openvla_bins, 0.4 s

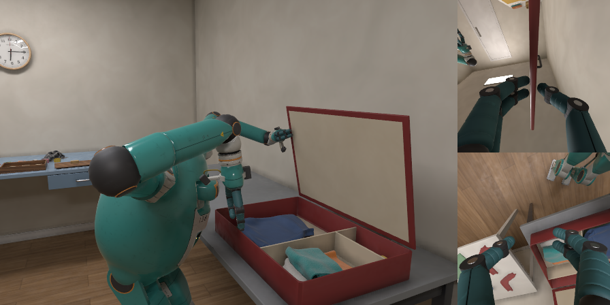R 26 170 873, 14 97 21, -12 -19 97, 61, tips 0 -40 145, 12 39 147, -12 39 146. L 289 -93 1536, 36 -9 -93, 88 -31 37, 12, tips 0 14 145, 12 -14 147, -12 -15 146. Base. Camera 608, 0 -98 -18

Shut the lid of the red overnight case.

128 128 128 128 128 128 125 128 128 128 128 128 128 128 128 128 101 140 117 139 131 106 25 128 128 128 128 128 128 128 128 128 128 128 128
